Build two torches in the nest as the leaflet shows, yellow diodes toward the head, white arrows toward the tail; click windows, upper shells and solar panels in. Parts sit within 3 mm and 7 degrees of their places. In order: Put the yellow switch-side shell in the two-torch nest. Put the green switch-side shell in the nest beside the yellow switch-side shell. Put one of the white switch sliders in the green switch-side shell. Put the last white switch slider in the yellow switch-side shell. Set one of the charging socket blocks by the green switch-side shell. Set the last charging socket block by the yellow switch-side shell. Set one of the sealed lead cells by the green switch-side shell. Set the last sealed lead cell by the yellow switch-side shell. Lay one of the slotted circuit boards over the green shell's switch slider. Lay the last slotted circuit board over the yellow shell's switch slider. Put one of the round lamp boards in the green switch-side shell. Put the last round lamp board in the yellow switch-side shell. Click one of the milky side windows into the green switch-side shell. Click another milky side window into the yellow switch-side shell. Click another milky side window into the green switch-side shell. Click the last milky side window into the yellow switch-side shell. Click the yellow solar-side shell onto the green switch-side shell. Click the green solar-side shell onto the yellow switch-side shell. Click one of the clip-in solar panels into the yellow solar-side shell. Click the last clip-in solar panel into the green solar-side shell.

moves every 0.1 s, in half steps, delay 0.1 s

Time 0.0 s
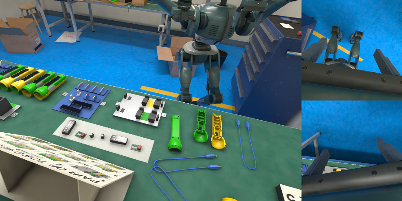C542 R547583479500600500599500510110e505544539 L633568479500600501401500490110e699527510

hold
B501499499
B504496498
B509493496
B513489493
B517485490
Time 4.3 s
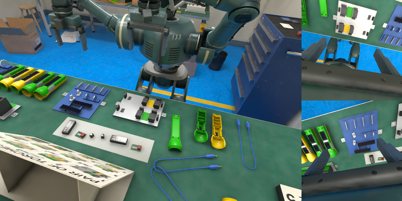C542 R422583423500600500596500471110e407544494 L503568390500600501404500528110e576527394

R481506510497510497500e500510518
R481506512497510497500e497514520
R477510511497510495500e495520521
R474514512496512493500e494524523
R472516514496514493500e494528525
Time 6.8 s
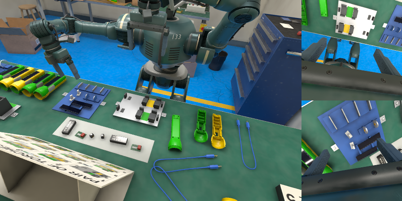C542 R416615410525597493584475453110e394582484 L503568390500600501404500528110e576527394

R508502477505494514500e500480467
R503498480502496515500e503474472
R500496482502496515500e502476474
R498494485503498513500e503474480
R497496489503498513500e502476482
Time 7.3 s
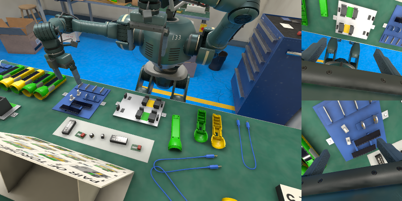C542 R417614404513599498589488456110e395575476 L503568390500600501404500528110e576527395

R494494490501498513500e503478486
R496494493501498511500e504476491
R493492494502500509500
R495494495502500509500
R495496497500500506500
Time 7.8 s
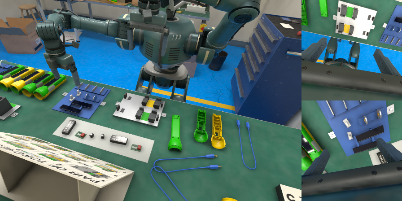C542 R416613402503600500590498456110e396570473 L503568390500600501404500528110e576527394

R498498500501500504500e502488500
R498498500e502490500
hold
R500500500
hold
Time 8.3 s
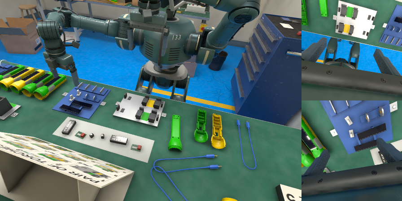C542 R415612401500600501590500456110e396569472 L503568390500600501404500528110e576527394

hold
L518512494500480500460
L537524491500460500460
L551530486500446500460
L557534485500438500460e560494507
L560536484500436500468e563494512
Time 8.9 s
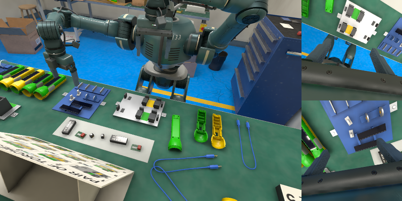C542 R415612401500600501590500457110e396569472 L511574388500600501400500496082e587526395

L560536484500436502500e561498513
L560536484500434500500e557502512
L560536484500434500500e554502513
L558536483500436500500e553502517
L560536484500436500500e551504519
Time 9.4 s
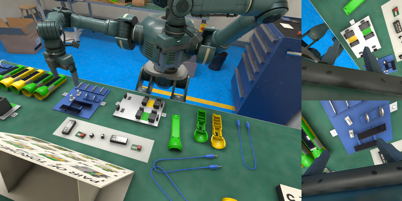C542 R415612401500600501590500456110e396569473 L528584384499600500421500439055e603527399

L560536484500434500500e552516507
L560536484500434500500e553526501
L560538482500436500500e554534497
L560536484500436500500e555540495
L560536484500434500500e555546495
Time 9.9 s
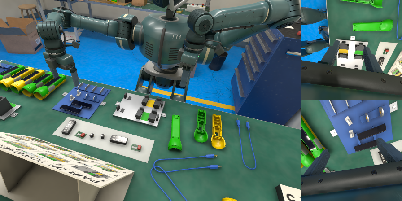C542 R415612401500600501590500456110e396569473 L544594380499600500471500404055e618534399

L560538484500434500500e551544500
L558538483500436500500e551548502
L558536483500436500500e550548506
L560536484500434498500e550556506
L560536484500434498500e547556510
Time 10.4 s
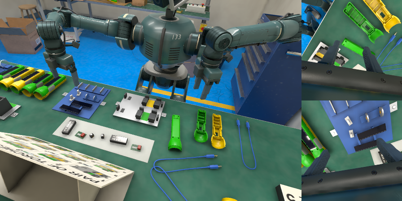C542 R415612401500600501590500456110e396569473 L560605375499600500532500405055e633548400

L558536483500436500500e546558514
L558536483500436500500e545554519
L560538484500434500500e542556523
L557538485500436500500e537556524
L555548487500440500500e535558525
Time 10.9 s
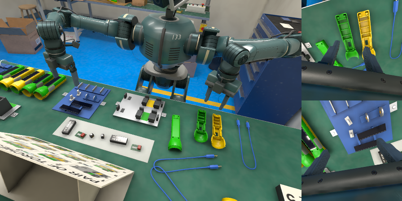C542 R415612401500600500590500456110e396569473 L577615371499600500582500442055e645564406

L548558487500448500500e526556521
L531556491500466498500
L512546495500486500500
L502526499
L500508500
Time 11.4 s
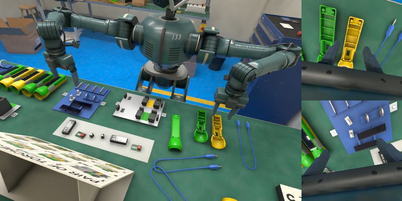C542 R415612401500600501590500456110e396569473 L585629369500600501596501472055e649573409

hold
hold
hold
L501518504496500501500
L500538506491498502500
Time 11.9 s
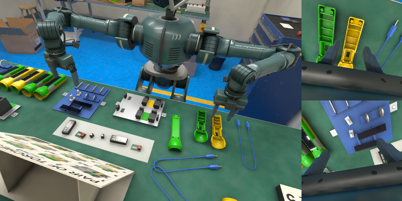C542 R415612401500600501590500456110e396569472 L585629369499600500596500472055e649573409

L501544504491498502500
L501538502
L500532502
L500528500
L500516500
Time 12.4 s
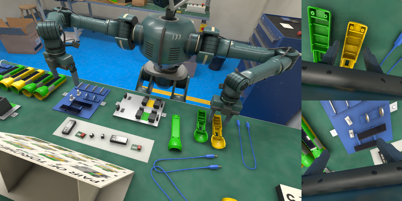C542 R415612401500600501590500456110e396569472 L585640370499600495596500473055e650577411

hold
hold
L500500500500500500478
hold
hold
hold
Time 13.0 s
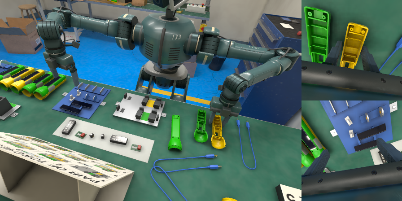C542 R415612401500600501590500456110e396569472 L585641370499600495596500473041e650577410

hold
hold
L500500500500500500496
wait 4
L500472500502500499500
L498444501504502499500
L482416506504512499500
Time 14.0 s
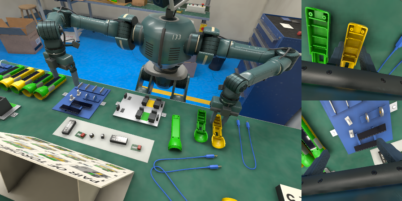C542 R415612401500600501590500456110e396569472 L585637370499600496596500472035e650576410

L461406515505524497500
L429432528505542497500
L405468536503558497500
L393492539502564499500
L391500541502566500500
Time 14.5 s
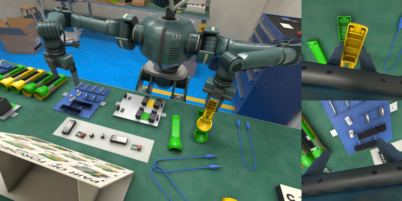C542 R415612401500600501590500456110e396569472 L571621375501600499583499445035e641565400

L391502541500566502500e408454438
L391502541500566502500e399458442
L391502541502566500500e392468446
L391502541502566500500e386480451
L389502540500566502500e382486460
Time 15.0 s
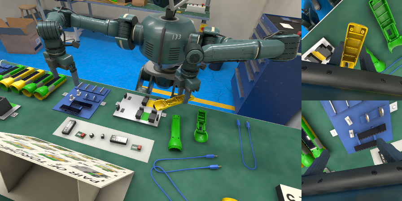C542 R415612401500600501590501456110e396569472 L539620387501600500529500404035e608552381

L391504539500566502500e382492471
L398514537502562500500e386502478
L410526531502554500500
L446538519500532502500
L478542507500512502500
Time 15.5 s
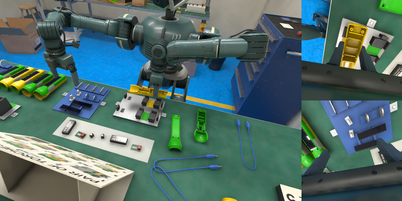C542 R415612401500600501590500456110e396569472 L514623396501600500477501403035e583552376

L496528499
L500510498
L500502500500500500500
L500500500
hold
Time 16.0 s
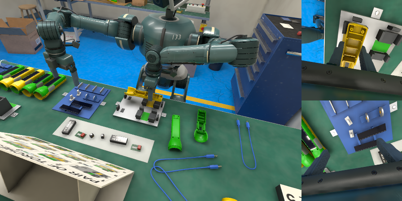C542 R415612401500600501590500456110e396569472 L511629397501600500472500404035e579556374

hold
L500508500
L500518500
L500522500
L500520500
L500520500
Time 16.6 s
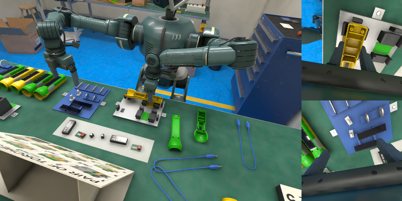C542 R415612401500600501590500456110e396569472 L511633397501600500472500404035e578558374

L500518500
L502510500
hold
hold
L500502500500500500519
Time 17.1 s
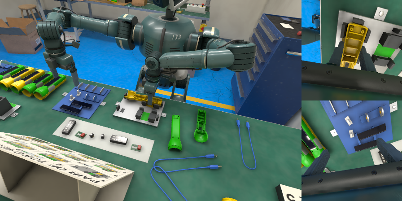C542 R415612401500600501590500456110e396569473 L511636397500600500472500404035e578559373

hold
L500500500
hold
L500496500
L500476500
